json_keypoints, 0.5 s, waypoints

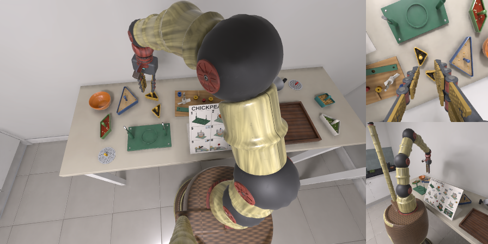R 545 333 271, 3 12 -99, 27 96 12, 31. Camera 41 192 871, 46 -3 -89, -5 -100 0
{"arm": {"points": [542.1, 318.9, 389.9, 538.4, 308.3, 267.7, 552.3, 357.3, 273.8]}}

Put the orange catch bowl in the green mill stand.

{"arm": {"points": [559.4, 417.9, 328.7, 557.6, 413.8, 206.1, 575.7, 461.0, 215.0]}}
